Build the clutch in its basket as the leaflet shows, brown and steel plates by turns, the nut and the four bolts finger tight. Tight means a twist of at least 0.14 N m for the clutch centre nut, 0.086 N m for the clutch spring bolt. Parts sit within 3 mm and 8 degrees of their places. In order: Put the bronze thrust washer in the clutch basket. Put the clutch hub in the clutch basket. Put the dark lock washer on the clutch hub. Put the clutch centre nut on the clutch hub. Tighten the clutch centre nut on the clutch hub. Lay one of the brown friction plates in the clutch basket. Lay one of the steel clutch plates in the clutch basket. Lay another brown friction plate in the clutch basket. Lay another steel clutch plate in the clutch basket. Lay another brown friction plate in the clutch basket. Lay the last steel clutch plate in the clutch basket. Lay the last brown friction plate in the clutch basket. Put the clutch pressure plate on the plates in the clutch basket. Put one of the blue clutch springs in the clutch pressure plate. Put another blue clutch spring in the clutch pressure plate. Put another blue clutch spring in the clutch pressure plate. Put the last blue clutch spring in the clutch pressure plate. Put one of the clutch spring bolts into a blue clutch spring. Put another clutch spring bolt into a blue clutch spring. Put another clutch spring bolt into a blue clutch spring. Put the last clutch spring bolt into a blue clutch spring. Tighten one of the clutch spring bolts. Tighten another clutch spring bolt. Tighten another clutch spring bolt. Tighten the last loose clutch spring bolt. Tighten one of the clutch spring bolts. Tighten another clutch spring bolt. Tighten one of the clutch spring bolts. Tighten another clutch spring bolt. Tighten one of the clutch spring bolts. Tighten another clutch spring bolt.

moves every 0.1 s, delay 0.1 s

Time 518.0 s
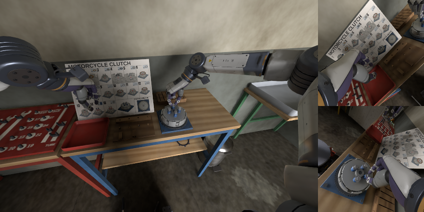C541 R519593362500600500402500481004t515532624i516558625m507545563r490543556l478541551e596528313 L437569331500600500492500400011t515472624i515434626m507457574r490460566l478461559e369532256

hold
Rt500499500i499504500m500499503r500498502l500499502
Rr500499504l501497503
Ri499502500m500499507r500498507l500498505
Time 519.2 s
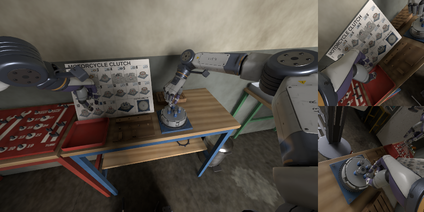C541 R519593362500600501442500419009t515530624i515563625m506544573r490541566l479539559e580534322 L437569331500600500492500400011t515472624i515434626m507457574r490460566l478461559e369532255

R500500499500443499500
R500500499500444499500e455500509
R500500499500443499500
R500499500500443499500e469489500
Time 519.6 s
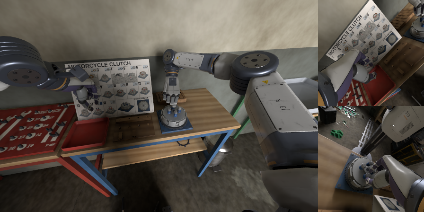C541 R518593362499600500510501400009t515530624i515563625m507544574r490540566l479539559e566536326 L437569331500600500492500400011t515472624i515434626m507457574r490460566l478461559e369532255

R501499500500443499500e478483497
R501499500501442499500e485474493
R501500500501443499500
R501500500501443499500e504477491
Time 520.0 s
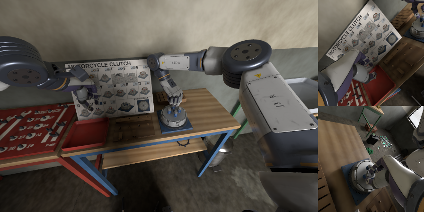C541 R519593362499600500580501439009t515530624i515563625m507544574r490540566l479539559e557529325 L437569331500600500492500400011t515472624i515434626m507457574r490460566l478461559e369532255

R501500500500443499500
R501499500500444499500
R501499500500445500500
R500500501500445500500
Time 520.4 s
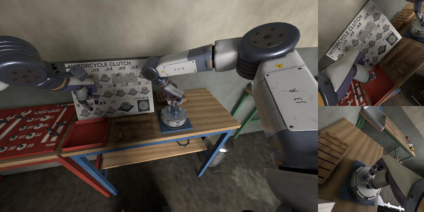C541 R519593362500600500596500528009t515530624i515563625m507544574r490540566l479539559e565519320 L437569331500600500492500400011t515472624i515434626m507457574r490460566l478461559e369532255

R500500501500444500500
R500500500500444500500
R500499500500444501500
R500500500500444501500
